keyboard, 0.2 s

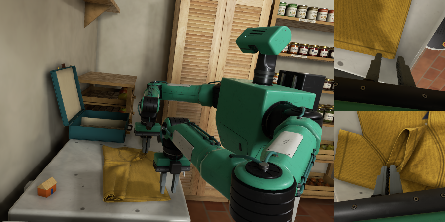R -47 436 1022, -1 100 0, -96 -1 -28, 4. L 53 436 720, -2 100 -1, 96 2 28, 28. Base. Camera 473, 3 24 97, 99 -11 0

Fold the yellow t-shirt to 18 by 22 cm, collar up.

R> d22 r6 w9 z16
